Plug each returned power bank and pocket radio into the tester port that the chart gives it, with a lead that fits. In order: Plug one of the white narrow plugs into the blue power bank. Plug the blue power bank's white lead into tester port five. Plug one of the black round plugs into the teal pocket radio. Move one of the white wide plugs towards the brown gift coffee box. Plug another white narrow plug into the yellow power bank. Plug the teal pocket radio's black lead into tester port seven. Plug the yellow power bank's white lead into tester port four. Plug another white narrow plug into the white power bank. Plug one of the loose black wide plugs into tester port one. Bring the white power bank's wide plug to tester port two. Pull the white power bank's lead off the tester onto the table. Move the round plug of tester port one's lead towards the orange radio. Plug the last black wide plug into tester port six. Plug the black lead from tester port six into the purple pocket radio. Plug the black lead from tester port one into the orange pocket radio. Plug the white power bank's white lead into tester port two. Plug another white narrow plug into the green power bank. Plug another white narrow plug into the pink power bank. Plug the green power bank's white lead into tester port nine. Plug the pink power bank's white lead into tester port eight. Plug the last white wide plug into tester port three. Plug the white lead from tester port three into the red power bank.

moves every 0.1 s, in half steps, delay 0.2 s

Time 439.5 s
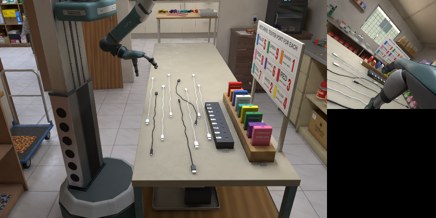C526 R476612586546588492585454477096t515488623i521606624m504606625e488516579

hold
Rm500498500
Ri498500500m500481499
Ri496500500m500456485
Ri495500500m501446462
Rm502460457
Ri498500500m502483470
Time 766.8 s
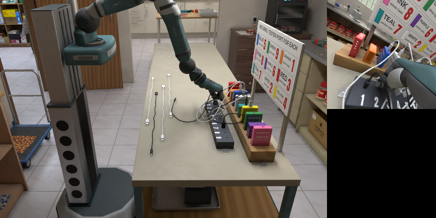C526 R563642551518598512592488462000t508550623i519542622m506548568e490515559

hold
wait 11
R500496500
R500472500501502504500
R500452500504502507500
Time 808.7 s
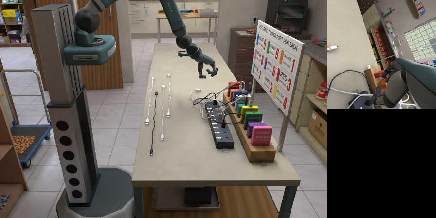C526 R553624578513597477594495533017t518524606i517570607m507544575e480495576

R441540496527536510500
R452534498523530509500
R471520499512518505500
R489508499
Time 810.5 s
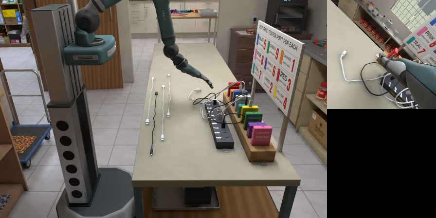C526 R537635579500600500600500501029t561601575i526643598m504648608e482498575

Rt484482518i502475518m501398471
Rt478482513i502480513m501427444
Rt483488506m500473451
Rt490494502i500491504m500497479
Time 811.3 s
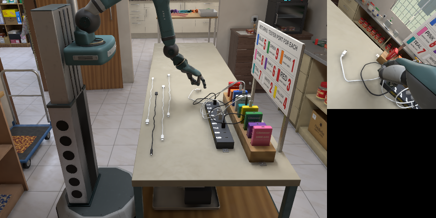C526 R537635579500600500600500501000t533580595i529610621m505539567e482498575

R500532574516504498500
R501538588518506498500
R501538595520506499500
R499538595520506499500
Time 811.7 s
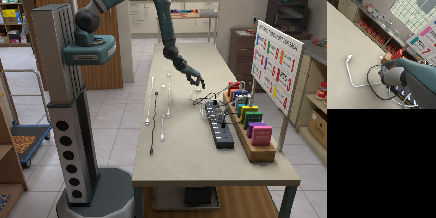C526 R537640590501600508600499498000t533578595i529610621m505540564e486504582

R499536585518504500500
R500536568515504500500
R500532543510502500500
R499528519
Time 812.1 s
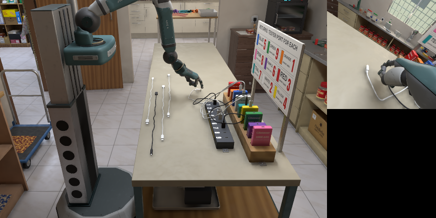C526 R537648609502598522600500494000t533578595i529610621m505540564e488513592

R500524506
R499524502
R494518508500498500500
R483512523500494500500
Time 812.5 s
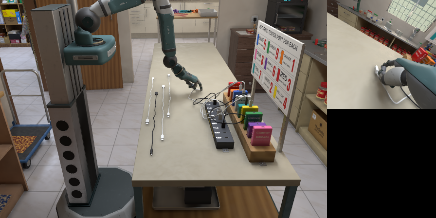C526 R537654613502597525600500494000t533578595i529610621m505540564e490518594

R471506532500492500500
R461500532500490500500
R453498528500490500500
R448500521500492500500
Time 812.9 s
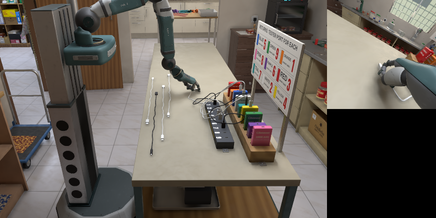C526 R532657618501597525600500498000t533578595i529610621m505540564e489519598

R448498513500494500500
R449494509500494500500
R465478500500498502500
R496454491500502502500
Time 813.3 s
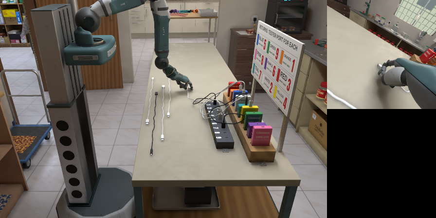C526 R522656622500597525600499504000t533578595i529610621m505540564e488518602

R525454469500510500500
R547478439500518500500
R556496420500522500500
R561502415500522500500
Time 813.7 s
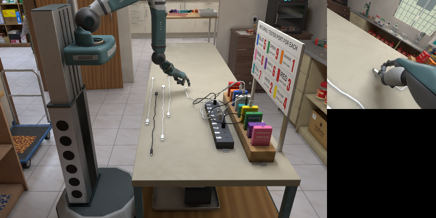C526 R522648617501597525600500500000t533578595i529610621m505540564e486511596

R561502413500522500500
R560502411500522500500
R556504418500520500500
R547508431500516500500
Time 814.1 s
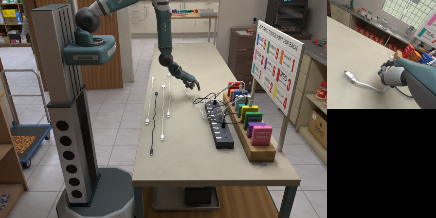C526 R535649599504597525598500483000t533578595i529610621m505540564e490512584

R533514451498510499500
R516522473
R503526489
R499524496
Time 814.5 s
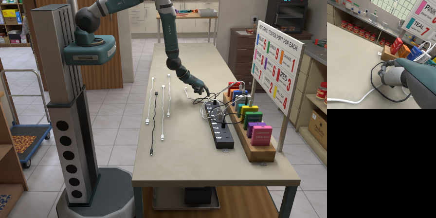C526 R544651587507597524596500473000t533578595i529610621m505540564e492516578

R500518508500498500500
R500514525500496500500
R499508539500492500500
R498502550500490500500
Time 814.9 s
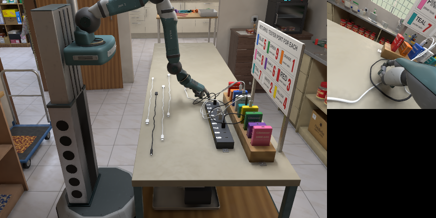C526 R544656588506597524597500474000t533578595i529610621m505540564e493520579

R497500554500488500500
R498500556500488500500
R496500557500488500500
R489498556500488500500
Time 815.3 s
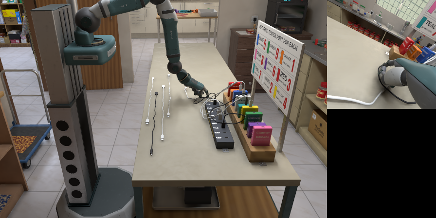C526 R544657598505597524598500482000t533578595i529610621m505540564e493521586

R486498553500488500500
R486500551500490500500
R489500540502492500500
R495500520
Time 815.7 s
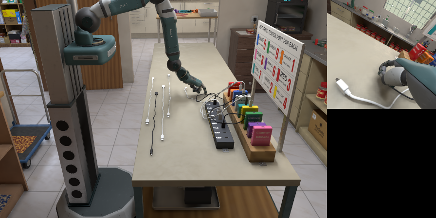C526 R542656610502597524600500491000t533578595i529610621m505540564e491521593

R498500507
hold
hold
hold
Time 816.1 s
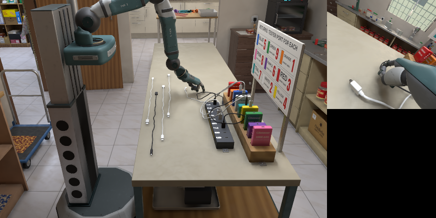C526 R541656614502597525600500493000t533578595i529610621m505540564e491521594

hold
hold
hold
hold
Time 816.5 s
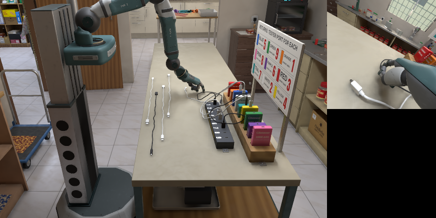C526 R541656614502597525600500493000t533578595i529610621m505540564e491521594

hold
hold
hold
R499500504
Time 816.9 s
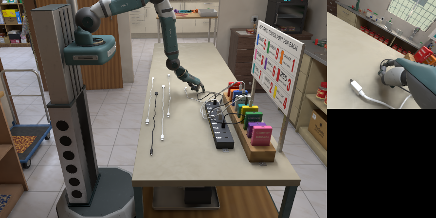C526 R541656614502597525600500493000t533578595i529610621m505540564e491521594

R496500526500494500500
R493500547500490500500
R490500558500488500500
R488500559500486500500
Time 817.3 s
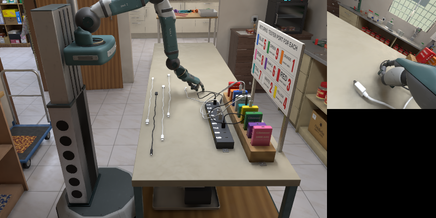C526 R540656619501597525600500497000t533578595i529610621m505540564e490521597

R488500561500486500500
R486500561500488500500
R482500558500488500500
R475500558500488500500
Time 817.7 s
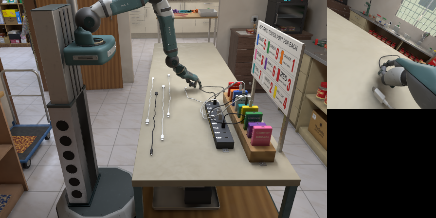C526 R538657631499597525600500506000t533578595i528610621m505540564e488521604

R471500559500488500500
R471500559500486500500
R469500557500486500500
R466500554500488500500
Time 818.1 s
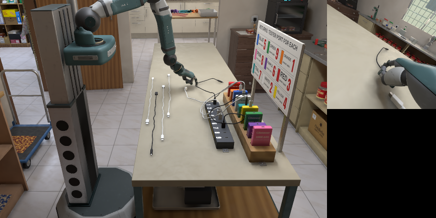C526 R532656643497597524599500516000t533578595i528610621m505540564e485522611

R465500548500488500500i501500501
R467500541500490500500
R480500526
Ri499499500
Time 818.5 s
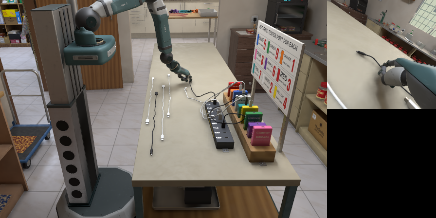C526 R525657653495597524597500524000t533578595i529610622m505540564e482521617

R499500502500500500500i499500499
hold
hold
hold
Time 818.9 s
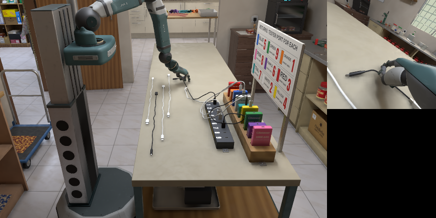C526 R524657654494597524597500525000t533578595i529610621m505540564e481522618

hold
hold
hold
hold
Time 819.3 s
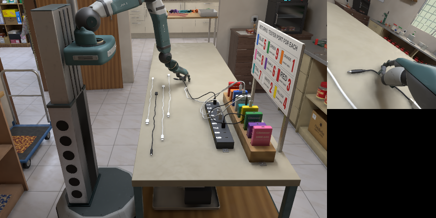C526 R524657654494597524597500525000t533578595i529610621m505540564e481522618

hold
R501478496496494499500
R498458492491490498500
R486450493493490498500
R474454496496494499500
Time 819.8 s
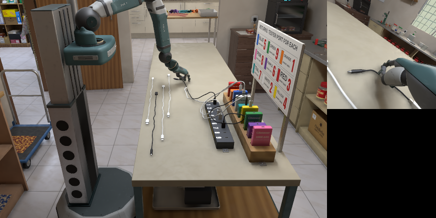C526 R524654653494597522596500528000t533578595i529610621m505540564e480517617

R475462498498496500500
R477472500
R485484500
hold
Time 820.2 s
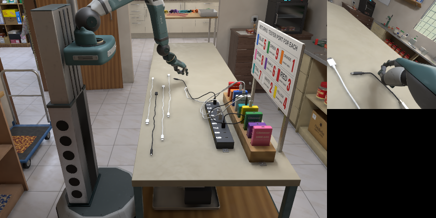C526 R520645652494598519595500532000t533578595i528610621m505540564e476508616

hold
hold
Rt499498502
Rt498484516i496499501m500500502
Rt494458529i491497502m501501505
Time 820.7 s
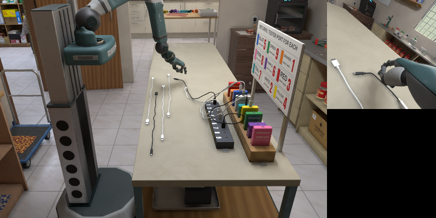C526 R519643652494598519595500532000t533578595i529610621m505540564e476508616

Rt489432528i491496503m501502507
Rt487434514i492496502m501501506
Rt488451500i495497501m500502505
Rt492473495
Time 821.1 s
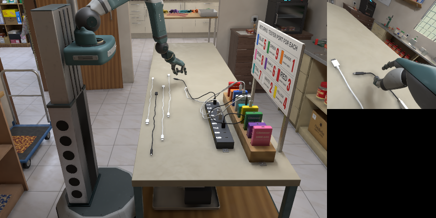C526 R519643652494598519595500532034t525525627i519608623m506541570e476508616

Rm500502502
hold
hold
R499500521490480492500t500506501i499488501
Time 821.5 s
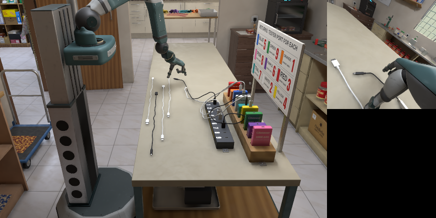C526 R519643652494598519595500532070t515489623i516605624m506543574e476508616

R499500539480460486500t500511501i499483498
R497502546477454483500t500514501i500485496
R495502547477454483500t500512497i501485483
R497504546477454483500t500511491i501488485
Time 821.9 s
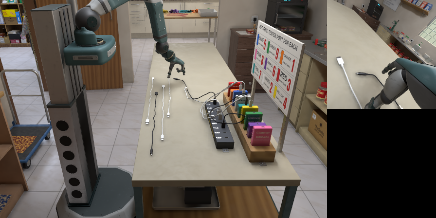C526 R519643657498600509587498549055t515496624i515590623m506544574e474509619

R496508549479454483500t501512483i501491490
R494514549481456482500t500509486i501491498
R495516545481460482500t501511491i502489500
R497512528489474488500t501511497i501495500
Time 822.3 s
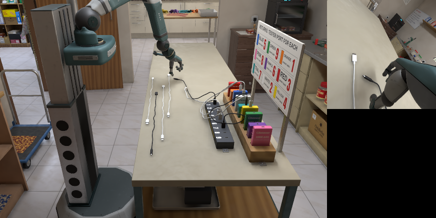C526 R519645667511599493565498576031t516513612i516575608m506544574e471512625

R499504511t501510499i500495500
Rt500503500i500498499
Rt500499499i501495498m500500498
Rt500501500i500499500m500499500
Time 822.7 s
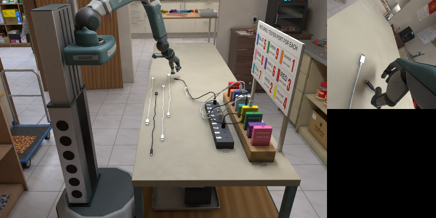C526 R519647671519597489552500585015t517525607i517566608m506544574e471514627

Rt501503500m500500501
Rt501504500m500500501
R501512498t500502499i500498499
R507534494t500505498i501494497m500500497
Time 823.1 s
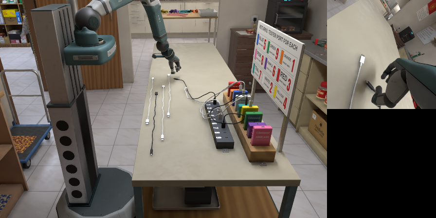C526 R518647671519598489552500585012t517527607i518564608m506543574e471514627

R509548494t500501500i500501500m500501500
R509550494500502500500i500502501m500500501
R507538494t500499501
R505526497
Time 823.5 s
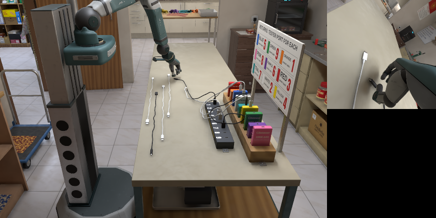C526 R520654671519597488553500585008t518530606i518563607m506544573e473522628

R503514497
hold
Ri499501501
hold
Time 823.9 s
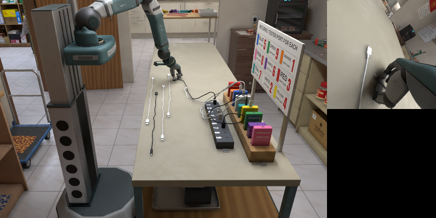C526 R521659670519597488553500585009t517529606i518564607m506543574e474525629

Ri499502501
Rt500505500i500496501
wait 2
Rt500502500i500496501
Ri500496501
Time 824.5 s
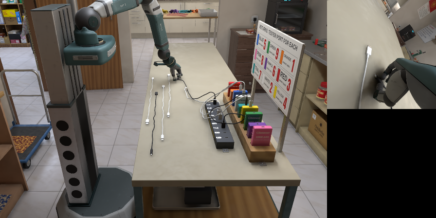C526 R521659670519597489553499585003t517534606i518560607m506543574e474525629

Rt500497500i500496501
Ri500495501
Rt500500499i500500499m500500499
Ri500501500m500500498
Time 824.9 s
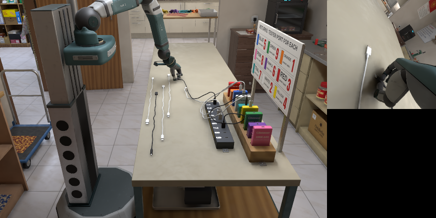C526 R521659670519597489553499585002t517532606i519556608m506543574e474525629

Rt500503500i500501500
hold
R500504498t500501500m500500499
hold
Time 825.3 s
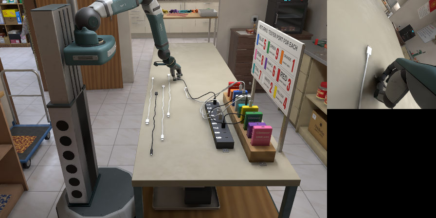C526 R521659670519597489553499585001t517534606i519556607m506543572e474525629

hold
R500504498503508505500
R501504498510524516500
R501506498516536521500
R503504495520540522500
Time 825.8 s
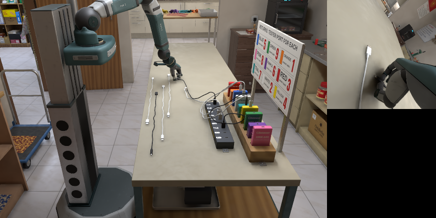C526 R521659670516598490557499582001t517534606i519556607m506543572e475525628

R503504495520540522500
R503504497521540519500
R503504497523540517500
R503504495525540517500
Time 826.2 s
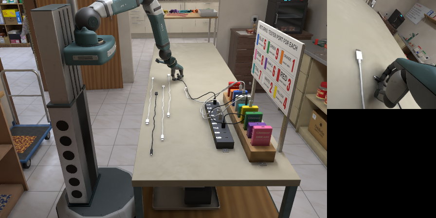C526 R520659670499600502578499562000t517534606i519556607m506543572e476525627

R503504497528540514500
R505504497530540511500
R505506497532538511500
R505506497531536509500
